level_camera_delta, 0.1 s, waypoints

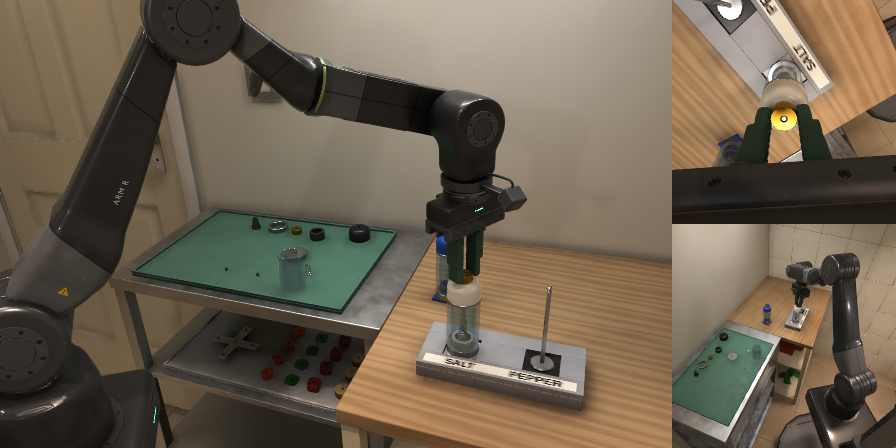R 160 434 731, 1 100 0, -83 1 -56, 24. Base. Camera 603, -3 43 90, 100 7 0

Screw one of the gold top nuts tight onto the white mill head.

R500502500499499501476 B500500500
